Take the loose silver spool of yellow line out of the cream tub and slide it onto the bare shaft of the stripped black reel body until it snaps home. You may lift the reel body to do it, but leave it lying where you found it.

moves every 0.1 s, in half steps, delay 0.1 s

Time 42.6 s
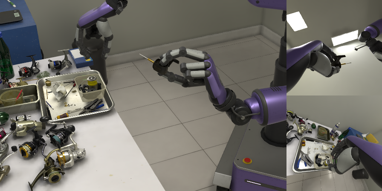C531 R436716691501600500403501525043t527548717i541617719m511617719r483570614l463569603e469619806 L510691612401485501485599502026t527445717i542393719m511394719r483424598l460427589e691722633

R467542536501518502500t499494502
R481538524i501505501
R489538516e494482455
R493540510e493484450
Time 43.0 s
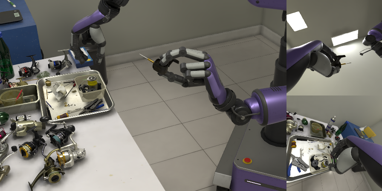C531 R430725697501600499407502536047t526546718i542619719m511618719r483570616l463569605e468623808 L510691612401485501485599502026t527445717i542393719m511394719r483424598l460427589e691722633

R498544508
R501544504
R501544504
R501540504 Lt502471491
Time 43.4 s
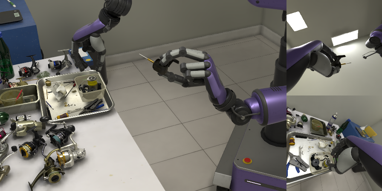C531 R429735698500600500407500536047t526546718i542619719m511619719r483570616l463569605e468624805 L510691612401485501485599502026t527445717i542393719m511394719r483424598l460427589e691722633

R501524504
R503506505
hold
hold
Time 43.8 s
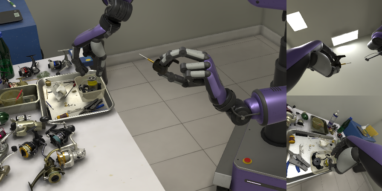C531 R429740698500600500407500536047t526546718i542619719m511619719r483570616l463569605e467624803 L510691612401485501485599502026t527445717i542393719m511394719r483424598l460427589e691722633

hold
hold
hold
R498496506
hold
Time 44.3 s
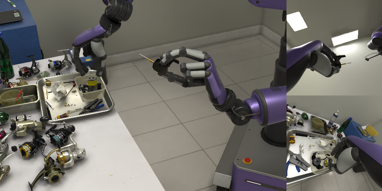C531 R429740698500600500407500536047t526546718i542619719m511619719r483570616l463569605e467624803 L510691612401485501485599502026t527445717i542393719m511394719r483424598l460427589e691722633

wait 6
Lt501471491
hold
hold
hold
hold
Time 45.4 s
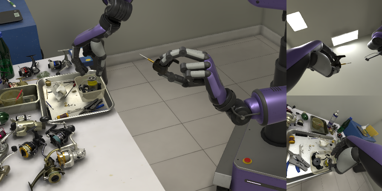C531 R429740698500600500407500536047t526546718i542619719m511619719r483570616l463569605e467624803 L510691612401485501485599502026t527445717i542393719m511394719r484424598l460427589e691722633

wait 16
Lr501500500
hold
hold
Lr499500500
hold
hold
hold
hold
R501512504
R501526504
R501530504
R501526504
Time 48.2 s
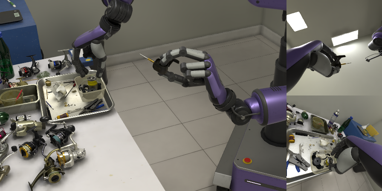C531 R429743698500600500407500536047t526546718i542619719m511619719r483570616l463569605e467624802 L510691612401485501485599502026t527445717i542393719m511394719r483424598l460427589e691722633

R501522504
R501522504
R501514504
Rm501501501
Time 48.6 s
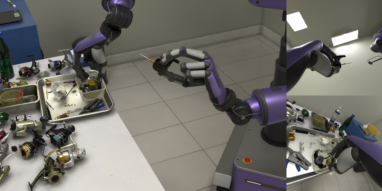C531 R429749698500600500407500536047t526546718i542619719m511618719r483570616l463569605e467624799 L510691612401485501485599502026t527445717i542393719m511394719r483424598l460427589e691722633

R502500507
Rt500499500
hold
Rt500505500i500495500m500495500
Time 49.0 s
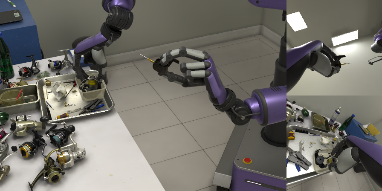C531 R429750698499600500407500536047t526546718i542619719m511618719r483570616l463569605e467624799 L510691612401485501485599502026t527445717i542393719m511394719r483424598l460427589e691722633

R501502504
Ri500495500m499495500
R501502504t500499500i500495500m499501500
Ri500495500
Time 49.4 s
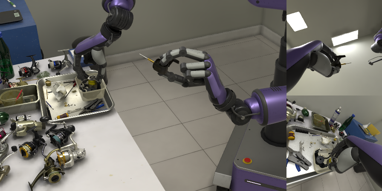C531 R429750698499600500407499535039t526549718i542614719m511615720r483570616l463569605e467624799 L510691612401485501485599502026t527445717i542393719m511394719r483424598l460427589e691722633

Ri500495500
Ri500495500
Ri500495500
Ri500499500
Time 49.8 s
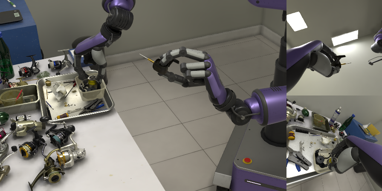C531 R429750698499600500406499535038t526548718i542607719m511615719r483570616l463569605e467624798 L510691612401485501485599502026t527445717i542393719m511394719r483424598l460427589e691722633

Rt501513497i499496498m500495498r500500497l500500497
Rt502524494i498491497m500490497r500500495l500500495
Rt503530491i497487495m500486495r500500495l501501495
Rr500500495l501501496
